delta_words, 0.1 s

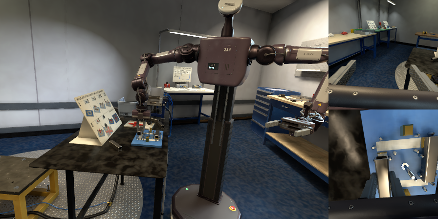R -121 398 1102, 0 100 -1, 100 0 -4, 25. L 490 213 701, -91 7 -42, -41 4 91, 110. Base. Camera 462, 2 23 97, 100 -7 0

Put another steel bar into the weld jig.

R right 1 down 5 tipaway 1 ccw 1 close 25 L right 0 B500500500
